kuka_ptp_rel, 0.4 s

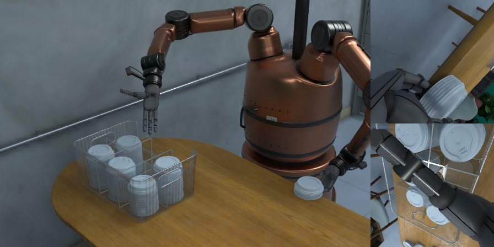R joints 41 78 63 81 111 -22 -28, 683 -72 864, 64 76 8, 9 3 -100, 81, tips 103 1 26, 22 121 81, 4 129 86, -14 121 82. L joints 69 85 -8 105 -66 -91 154, 314 365 624, 90 0 43, -43 0 90, 40, tips 13 -13 105, 18 -65 105, 3 -66 105, -11 -66 102. Torso joints 38. Camera 1686 1253 1615, -59 -67 -44, -74 67 -2

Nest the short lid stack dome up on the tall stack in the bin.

L: PTP_REL {A1 -0.42, A2 -0.49, A3 0.45, A4 0.41, A5 0.47, A6 0.40, A7 -0.04}
L: GRIP(37.1)
L: SET_thumb({thumb_x 0.1, thumb_y 4.0, thumb_z 0.1})
L: SET_index({index_x 0.0, index_y -2.7, index_z 0.0})
L: SET_middle({middle_x 0.0, middle_y 0.2, middle_z 0.0})
